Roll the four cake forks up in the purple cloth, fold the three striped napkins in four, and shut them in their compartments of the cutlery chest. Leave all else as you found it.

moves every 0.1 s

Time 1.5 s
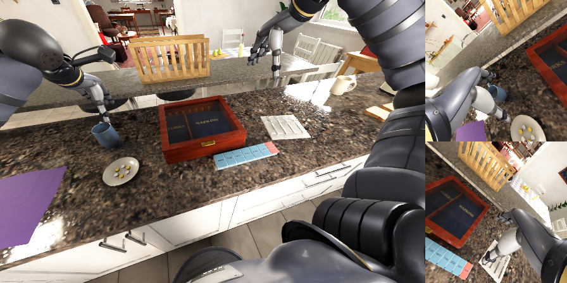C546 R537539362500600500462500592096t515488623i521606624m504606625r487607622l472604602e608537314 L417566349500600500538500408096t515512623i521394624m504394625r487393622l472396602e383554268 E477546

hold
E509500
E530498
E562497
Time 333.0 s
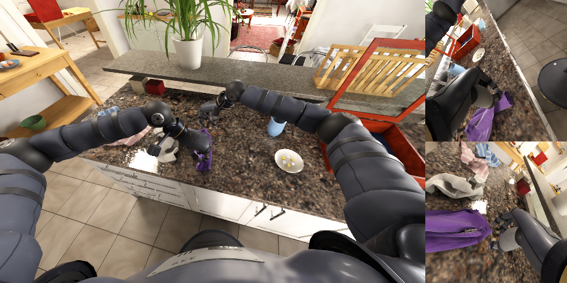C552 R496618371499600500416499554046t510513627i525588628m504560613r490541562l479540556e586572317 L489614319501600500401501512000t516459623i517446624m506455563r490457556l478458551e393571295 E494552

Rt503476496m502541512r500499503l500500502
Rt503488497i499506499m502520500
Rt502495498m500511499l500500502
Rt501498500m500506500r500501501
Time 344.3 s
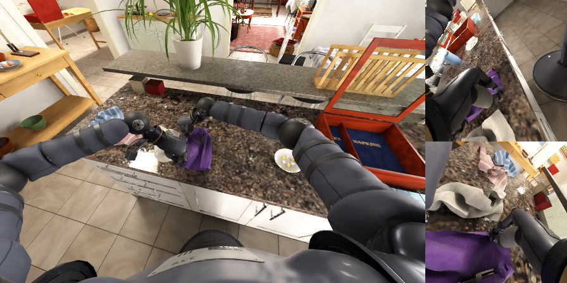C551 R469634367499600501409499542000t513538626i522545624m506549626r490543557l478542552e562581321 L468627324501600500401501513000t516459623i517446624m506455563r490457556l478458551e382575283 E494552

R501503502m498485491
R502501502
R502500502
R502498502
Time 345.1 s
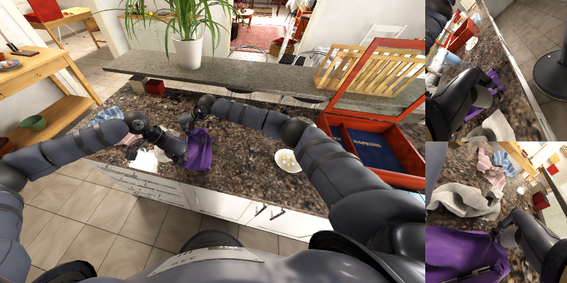C552 R471631368499600501409499542000t514538626i523545624m507549626r490543556l478542551e564579321 L468627324501600500401501513000t516459623i517446624m506455563r490457556l478458551e382575283 E494552

R502493501
R502494501
R501496501
hold
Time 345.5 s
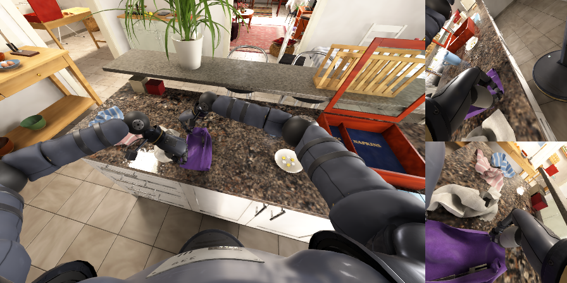C552 R472629369499600501409499542000t514538626i523545624m507549626r490543556l478542551e564578321 L468627324501600500401501513000t516459623i517446624m506455563r490457556l478458551e382575283 E494552

hold
hold
hold
R502499501 L502498499
R503497502 L504496498
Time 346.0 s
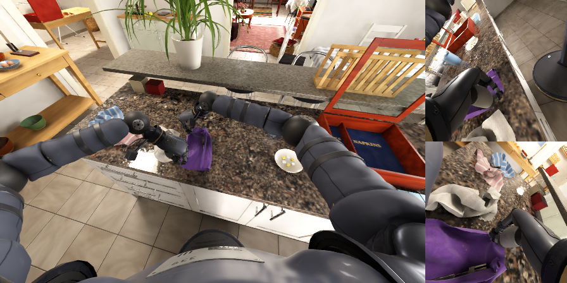C552 R472629369499600501409499541000t514538626i523545624m507549626r490543556l478542551e564578321 L469627324501600500401501513000t516459623i517446624m506455563r490457556l478458551e382575283 E494552

R505495503 L506494498
R506493504 L507492498
R506493504 L507491498
R507493504 L507491498500499500500
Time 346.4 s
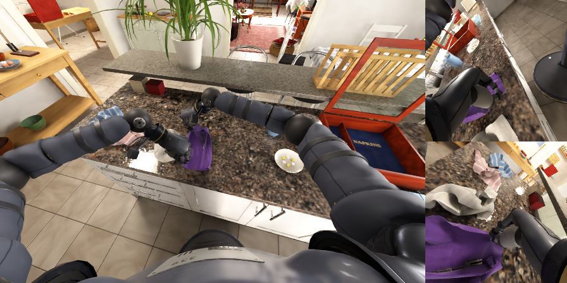C552 R474626370499600501409499542000t514538626i523545624m507549626r490543556l478542551e566577321 L471623323501600500401501513000t516459623i517446624m506455563r490457556l478458551e383574284 E494552

R507493504499499500500 L507492498
R507493504 L507492498
R507494504 L507492498
R508494503 L508492498
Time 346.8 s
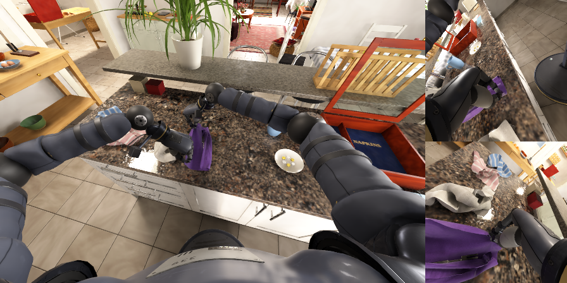C552 R477623372499600500409499541000t514538626i523545624m507549626r490543556l478542551e567576321 L475620322501600500401501512000t516459623i517446624m506455563r490457556l478458551e384573286 E494552

R508494502 L509493499
R509494501 L510494499
R509495501 L510495500
R509495501 L510495500
